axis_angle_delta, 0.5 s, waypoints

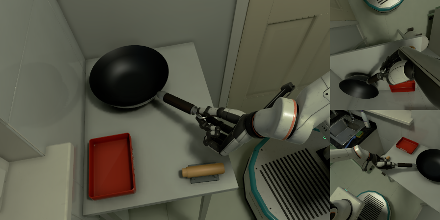R 554 -193 932, 49 -83 -26, -5 27 -96, 2, tips 21 56 177, 34 81 178, 9 78 178, -14 57 94, -30 56 84. Base. Camera 753 179 1611, -12 -53 -84, -94 33 -8

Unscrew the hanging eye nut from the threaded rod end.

position: -0.1 0.0 0.0; rotation: -0.49 0.83 0.26 56.6; gripper: 0.0; thumb: 0.4 3.5 -1.6; index: -0.4 -1.8 -0.8; middle: -0.1 -1.9 -1.0; ring: 0.0 0.0 -0.5; little: 0.1 0.1 -0.5
base: 0.0 0.0 0.0
